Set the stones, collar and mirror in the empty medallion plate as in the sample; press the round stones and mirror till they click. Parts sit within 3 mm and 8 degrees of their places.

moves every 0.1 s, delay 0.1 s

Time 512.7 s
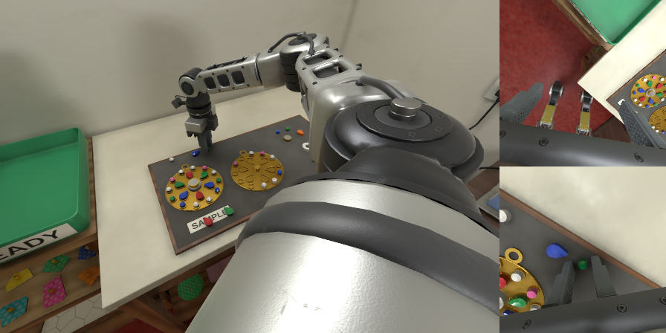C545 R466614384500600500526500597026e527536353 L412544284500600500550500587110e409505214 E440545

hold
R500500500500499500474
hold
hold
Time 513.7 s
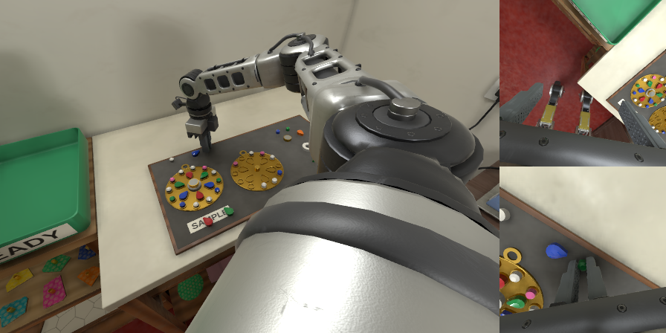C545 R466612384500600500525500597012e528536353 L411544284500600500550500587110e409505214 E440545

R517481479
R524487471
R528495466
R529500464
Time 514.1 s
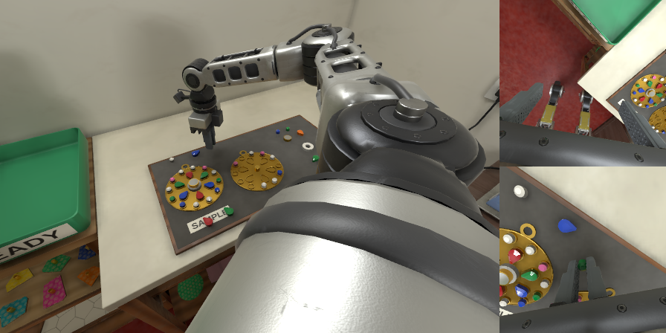C545 R474606374500600501525499597012e542533352 L411544284500600500550500587110e409505214 E440545

R529501464
R529500464499500500500
R528500464
R526503467
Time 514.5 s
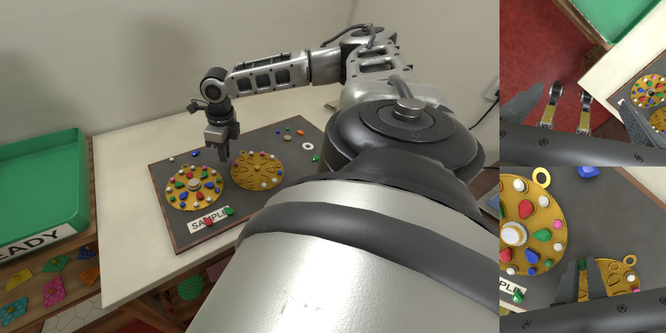C545 R486606359500600501525499597012e557532347 L411544284500600500550500587110e409505214 E440545

R522506472
R515509482
R508510490
R503507496
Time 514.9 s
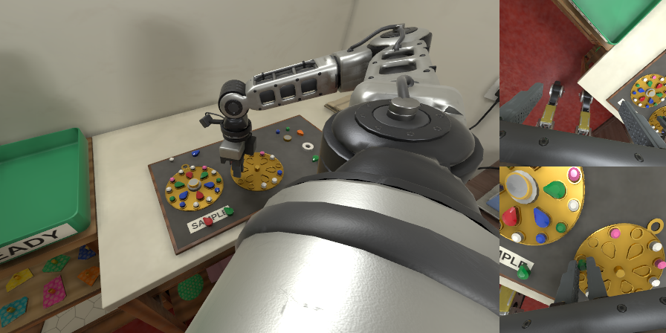C545 R494608349500600500525500597012e563532344 L411544284500600500550500587110e409505214 E440545

hold
hold
hold
R500505501
R500510501
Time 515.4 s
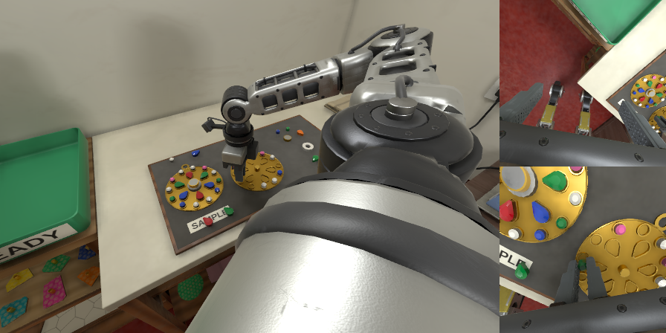C545 R495610348500600500525500597012e563532344 L411544284500600500550500587110e409505214 E440545

R500510501
R500506500
R500504500
R500503500
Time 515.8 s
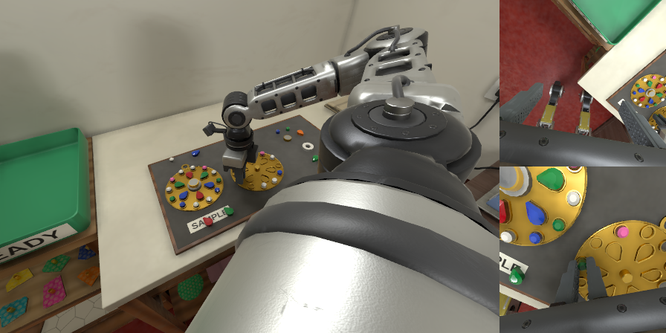C545 R495613349500600500525500597012e562532345 L411544284500600500550500587110e409505214 E440545

R500502500
hold
hold
R500501500500500500510
R500501500500500500509
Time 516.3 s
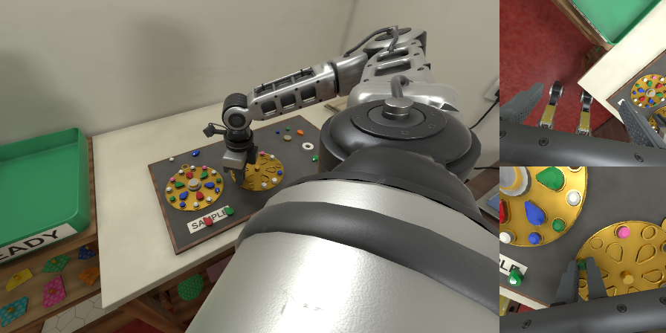C545 R495614349500600500525500597021e562532345 L411544284500600500550500587110e409505214 E440545

hold
hold
R500496500
R500488500
R493482503500500500505
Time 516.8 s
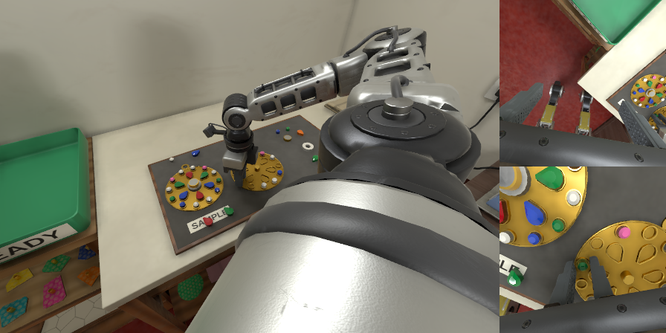C545 R495613349500600500525500597021e562532344 L411544284500600500550500587110e409505214 E440545

R480482508
R467488513
R459494517e461501517
R455498519e455500516
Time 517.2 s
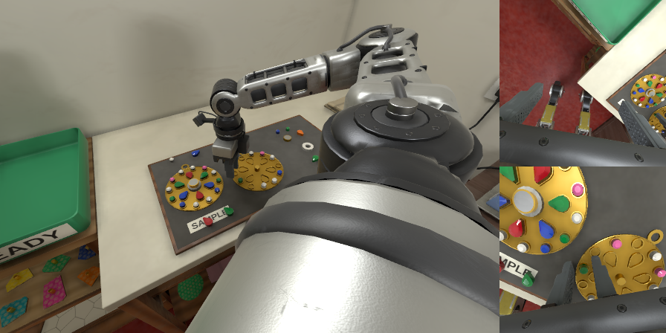C545 R485607353500600500525500597026e552533349 L412544284500600500550500587110e409505214 E440545

R453500519e453499513
R454501519e455500509
R454500519e453500506
R454500519
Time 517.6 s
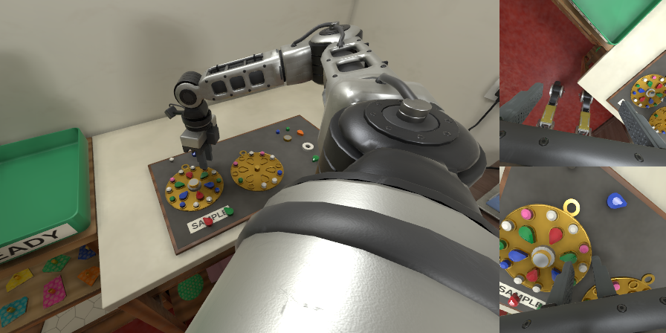C545 R468606360500600500525500597026e537533353 L411544284500600500550500587110e409505214 E440545

R454500518
R457502517
R462505516
R471508513
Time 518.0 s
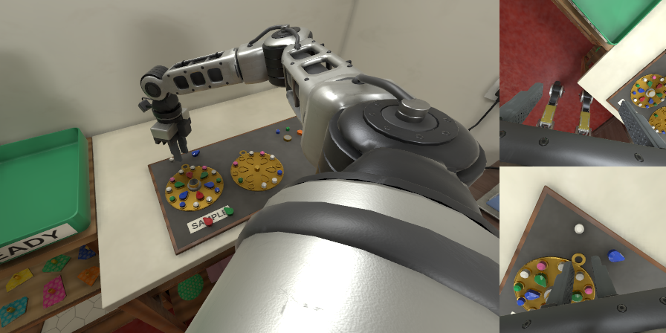C545 R448607367501600500525500597026e517534353 L412544284500600500550500587110e410505214 E440545

R483511508
R493509504
R498505501
R500501501
